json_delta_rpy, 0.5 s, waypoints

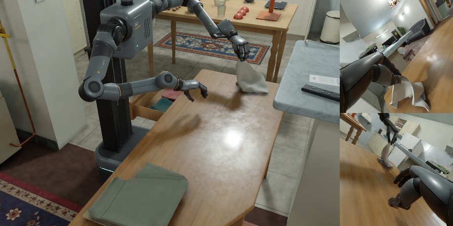R 467 -99 791, 32 26 -91, 72 56 42, 44, tips 17 17 124, 26 77 124, 6 77 125, -15 77 121. L 621 212 891, 35 -27 -90, -72 54 -44, 0, tips 15 -39 125, 24 -53 126, 6 -52 125, -13 -47 121. Base. Camera 872 -1447 1657, -32 76 -57, 93 37 -1

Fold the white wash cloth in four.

{"right": {"thumb": {"thumb_x": 0.1, "thumb_y": -0.2, "thumb_z": 0.0}, "index": {"index_x": -0.2, "index_y": 0.2, "index_z": 0.0}, "middle": {"middle_x": 0.0, "middle_y": 0.1, "middle_z": 0.0}, "ring": {"ring_x": 0.2, "ring_y": 0.2, "ring_z": 0.0}}, "left": {"position": {"x": 2.8, "y": -46.2, "z": 32.6}, "rotation": {"roll": 0.2, "pitch": 0.2, "yaw": 10.1}, "thumb": {"thumb_x": 6.9, "thumb_y": -37.6, "thumb_z": -19.2}, "index": {"index_x": -1.8, "index_y": 23.8, "index_z": -10.5}, "middle": {"middle_x": 0.0, "middle_y": 12.0, "middle_z": -6.1}, "ring": {"ring_x": -0.5, "ring_y": -0.6, "ring_z": 0.0}}}
